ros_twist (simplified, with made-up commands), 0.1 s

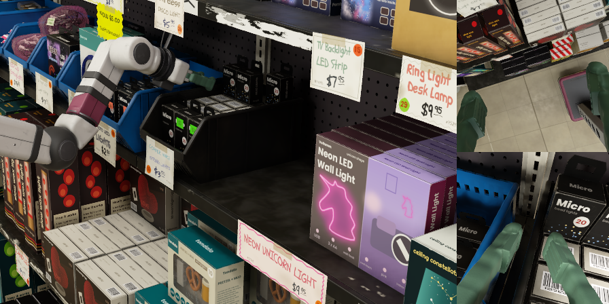R 707 -131 158, 90 13 -42, 10 -99 -9, 24. L 289 285 258, 43 -4 -90, -7 -100 1, 100. Camera -185 -1490 612, 54 76 -36, 82 -57 2

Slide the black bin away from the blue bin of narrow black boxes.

right_twist: {linear: {x: 0.002, y: -0.006, z: -0.055}, angular: {x: 0.00, y: 0.00, z: 0.00}}
right_gripper: {position: 0.016}
left_twist: {linear: {x: 0.000, y: 0.000, z: 0.000}, angular: {x: 0.00, y: 0.00, z: 0.00}}
left_gripper: {position: 0.100}
